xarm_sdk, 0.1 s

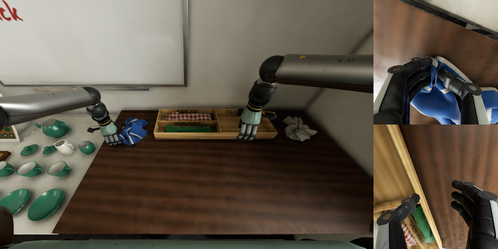R 533 -270 154, 0 1 -100, -99 16 0, 60, tips 0 -40 145, 23 38 146, 0 38 147, -23 37 147. L 588 418 17, 0 0 -100, 97 25 0, 11, tips 0 12 141, 23 -15 145, 0 -17 145, -23 -16 145. Base. Head 0 46. Camera 135 0 616, 69 0 -72, 0 -100 0
right.set_servo_cartesian([533.5, -270.3, 154.3, 179.8, 0.6, -98.9])
right.set_gripper_position(407)
right.move_thumb(0.0, -40.4, 145.1)
right.move_index(23.0, 37.8, 146.4)
right.move_middle(0.0, 37.7, 146.7)
right.move_ring(-23.0, 37.4, 146.7)
left.set_servo_cartesian([587.7, 417.7, 16.5, -179.9, 0.0, 104.5])
left.set_gripper_position(73)
left.move_thumb(0.0, 12.0, 141.4)
left.move_index(23.0, -15.0, 144.6)
left.move_middle(0.0, -16.5, 144.8)
left.move_ring(-23.0, -15.6, 144.7)
base.move(0.0, 0.0, 0.0)
head.move(0.0, 45.8)

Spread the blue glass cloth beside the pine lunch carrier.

right.set_servo_cartesian([533.7, -270.1, 154.3, 179.8, 0.6, -98.9])
right.set_gripper_position(402)
right.move_thumb(0.0, -40.9, 145.0)
right.move_index(23.0, 38.2, 146.4)
right.move_middle(0.0, 37.8, 146.7)
right.move_ring(-23.0, 37.2, 146.7)
left.set_servo_cartesian([589.0, 418.5, 13.9, -180.0, 0.0, 104.5])
left.set_gripper_position(0)
left.move_thumb(0.0, 4.5, 138.8)
left.move_index(23.0, -11.4, 144.1)
left.move_middle(0.0, -10.9, 144.0)
left.move_ring(-23.0, -11.1, 144.1)
